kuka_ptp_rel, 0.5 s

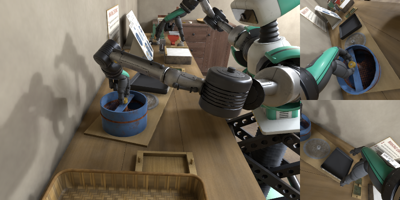R joints 129 55 -74 120 86 -98 64, 474 -150 267, 0 0 -100, 100 0 0, 96, tips 15 -12 123, 24 105 124, 6 106 125, -10 40 67, -22 39 60. L joints 117 48 -96 73 128 -78 -63, 602 205 117, 0 2 -100, -7 100 2, 19, tips 14 -30 123, 23 -64 125, 6 -63 124, -10 -40 62, -21 -40 56. Torso joints 137. Base. Camera 391 866 486, 15 -87 -48, -98 -18 2

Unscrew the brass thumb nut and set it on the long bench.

R: PTP_REL {A1 -0.21, A2 -0.02, A3 -0.17, A4 0.01, A5 -0.17, A6 0.17, A7 0.02}
L: PTP_REL {A1 12.24, A2 9.46, A3 -12.36, A4 25.99, A5 -34.94, A6 19.82, A7 74.60}
L: GRIP(3.8)
L: SET_thumb({thumb_x 0.5, thumb_y -2.4, thumb_z -0.3})
L: SET_index({index_x -0.1, index_y 1.2, index_z 0.1})
L: SET_middle({middle_x 0.1, middle_y 1.9, middle_z 0.0})
L: SET_ring({ring_x 0.1, ring_y -0.9, ring_z -3.9})
L: SET_little({little_x -1.1, little_y -1.5, little_z -1.8})
SET_torso({t1 1.0})
